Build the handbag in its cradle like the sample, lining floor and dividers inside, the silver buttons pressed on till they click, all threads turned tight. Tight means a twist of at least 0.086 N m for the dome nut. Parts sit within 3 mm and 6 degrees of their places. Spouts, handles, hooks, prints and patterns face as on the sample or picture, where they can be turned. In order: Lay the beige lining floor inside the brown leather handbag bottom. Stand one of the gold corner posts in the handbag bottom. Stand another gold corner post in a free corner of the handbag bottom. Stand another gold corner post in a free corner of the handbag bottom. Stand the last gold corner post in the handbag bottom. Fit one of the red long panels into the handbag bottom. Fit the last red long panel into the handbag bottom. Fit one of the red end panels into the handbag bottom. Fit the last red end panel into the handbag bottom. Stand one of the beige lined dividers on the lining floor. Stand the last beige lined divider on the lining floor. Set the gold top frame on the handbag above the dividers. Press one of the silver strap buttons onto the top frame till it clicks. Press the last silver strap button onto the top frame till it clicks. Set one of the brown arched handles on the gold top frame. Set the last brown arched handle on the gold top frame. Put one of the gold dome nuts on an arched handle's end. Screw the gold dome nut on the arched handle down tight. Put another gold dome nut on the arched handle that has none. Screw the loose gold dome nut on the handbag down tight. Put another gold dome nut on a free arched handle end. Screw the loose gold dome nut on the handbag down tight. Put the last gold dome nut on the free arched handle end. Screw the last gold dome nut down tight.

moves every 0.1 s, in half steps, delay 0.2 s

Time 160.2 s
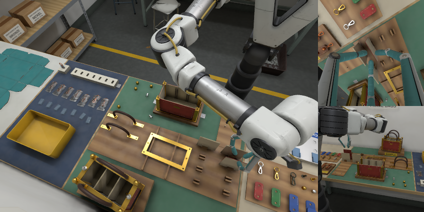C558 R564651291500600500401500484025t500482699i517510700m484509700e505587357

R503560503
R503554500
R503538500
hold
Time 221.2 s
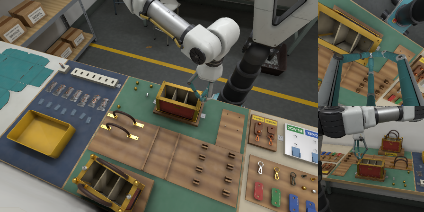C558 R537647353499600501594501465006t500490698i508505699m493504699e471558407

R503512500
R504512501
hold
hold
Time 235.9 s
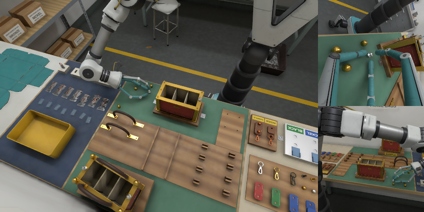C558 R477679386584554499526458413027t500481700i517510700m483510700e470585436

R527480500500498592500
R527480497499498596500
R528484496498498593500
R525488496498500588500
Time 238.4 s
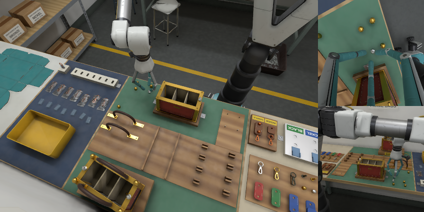C558 R479671384500600500590500544027t500480700i517510700m483510700e475567468

R507496493500378500500
R508504491500378500500
R508512491500378500500
R507516493499378501500
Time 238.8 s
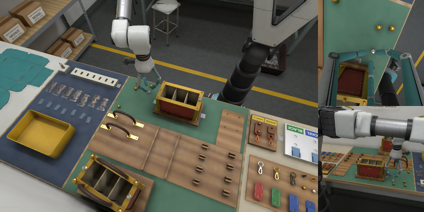C558 R479670384500600500550500587027t500480700i517510700m483510700e475567467

R505518491499380501500
R507518493500386500500
R507516493500396500500e492496485
R505512494500416500500e492492488
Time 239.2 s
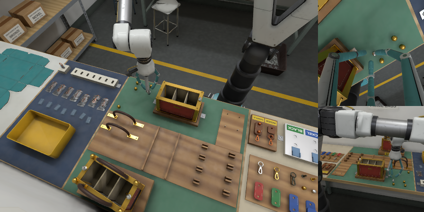C558 R480673382500600500478500598027t500480700i517510700m483510700e474568464

R506508497500438500500
R504504498500464500500
R506500500500482500500
R503498500
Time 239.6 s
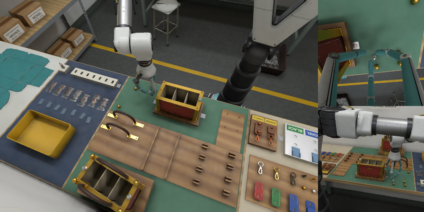C558 R481675381500600500444500583027t500480700i517510700m483510700e473567462

hold
hold
hold
R503494503500518500500t500501500i499500500
R502492504500536500500
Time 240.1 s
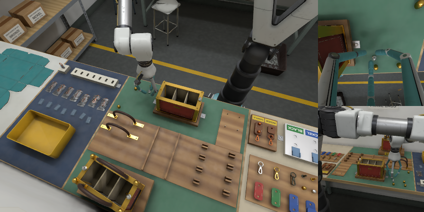C558 R481676381500600500440500580027t500480700i517510700m483510700e473567462

R500490506500562500500
R500488508500580500500
R498488511500596500500
R496490513500604500500
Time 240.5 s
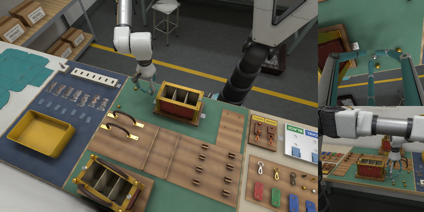C558 R480675382500600500463500593026t500481700i517510699m483510700e474567463

R495492514500610500500
R496494513500610500500
R496496516500612500500
R496498516501610501500
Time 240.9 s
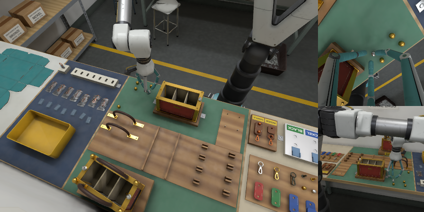C558 R479674384501600500513500599026t500481700i516510699m483510700e474567465

R496498516501602501500
R498500514501592501500
R498500511500572500500
R498500509499554501500
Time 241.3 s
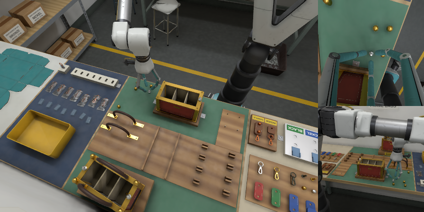C558 R478674386500600500570499571026t500481700i516510699m483510700e476567468

R500498506499532501500
hold
R501498501500506500500
hold
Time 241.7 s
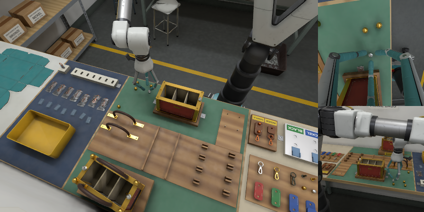C558 R478674387500600500585500552026t500481700i516510699m483510700e476567470

hold
hold
R501498499500494500500t500499500i501501500
R501500496500488500500
R498502493500480500500
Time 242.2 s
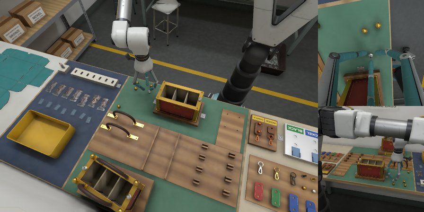C558 R478674387500600500586500552026t500481700i517510699m483510700e476567470

R495504490500474500500
R494504489500470500500
R495502487500470500500
R497502489500474500500
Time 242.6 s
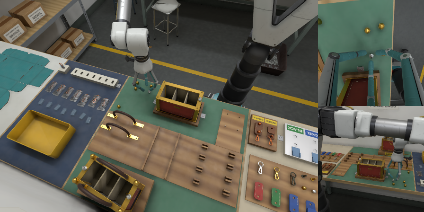C558 R477675386500600500580500560028t500480700i517511700m483510700e475567468

R497500492500480500500
R498500496
R501498499499494501500
hold
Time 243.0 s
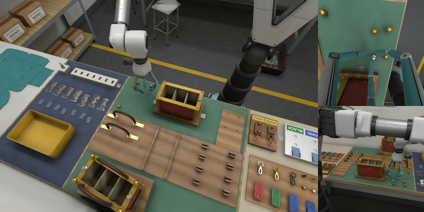C558 R476676384501600500570499571028t500480700i517511700m483510700e475568466

hold
hold
R504496501500516500500t500501500i499499500m502499500
R506492503500536500500m501500500
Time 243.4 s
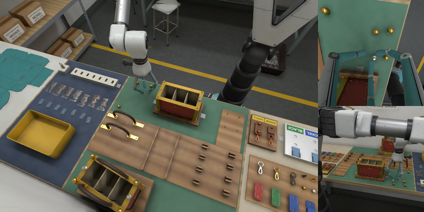C558 R476676384500600500569500572028t500480700i517511700m483510700e475568466

R507490504500562500500
R509488505501580501500m499500500
R510488507501594501500
R512490508500604500500
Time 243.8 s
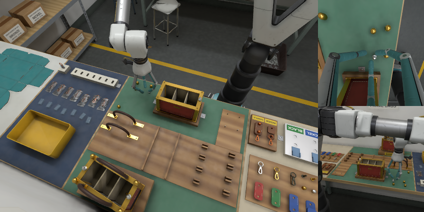C558 R476675384500600499579500561026t500481700i517510699m484510700e475567467

R513492509500608500500
R516494509500610500500
R516496509500610500500
R516498509500608500500
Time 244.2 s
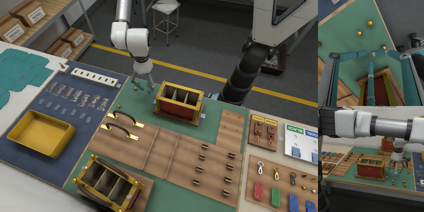C558 R477674386500600500599500511026t500481700i516510699m483509700e475567468

R515498511500602500500
R513500509500592500500
R512500508500572500500
R512500505500554500500
